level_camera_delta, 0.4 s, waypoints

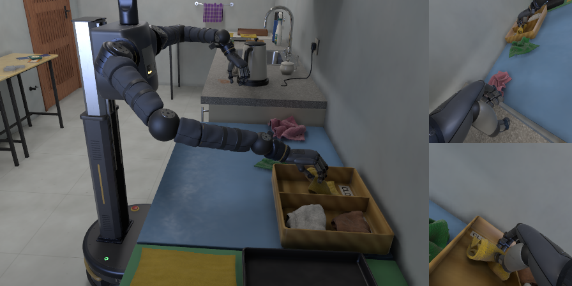R 346 588 980, 51 86 -6, 86 -51 -9, 6, tips 14 38 123, 20 59 126, 4 59 125, -13 52 121, -28 54 109. L 114 457 1634, -1 100 0, -78 -1 62, 36, tips 14 -21 124, 21 -72 125, 4 -72 125, -13 -73 122, -28 -75 109. Base. Camera 670, 1 43 90, 100 -2 0

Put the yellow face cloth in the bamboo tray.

R491525506502496514494t503519493i500487495m501494497r500500500l500500500 L500500500500500500501t500500500i500500500m500500500r500500500l500500500 B500500500
